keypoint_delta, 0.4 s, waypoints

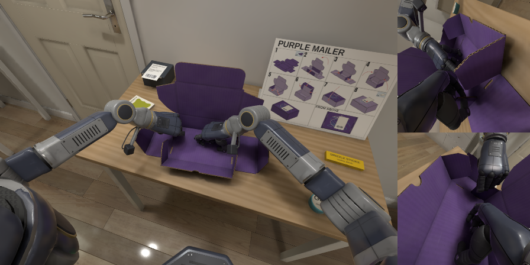R 45 608 403, 0 100 2, -92 -1 39, 29, tips 14 17 107, 16 78 107, 6 44 74, -10 40 66, -22 39 59. L -89 573 450, 10 86 49, -99 2 17, 0, tips 18 -37 106, 19 -51 108, 7 -45 63, -10 -43 56, -22 -42 51. Base. Head 12 52. Camera 1387, 0 79 62, 100 0 0

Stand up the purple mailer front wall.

R504467501508499492492500499t502495504i499505504m500500500r500500500l500500501 L500506504494502499503502498t502481488i505520483m500500500r500501500l501500500 B500500500
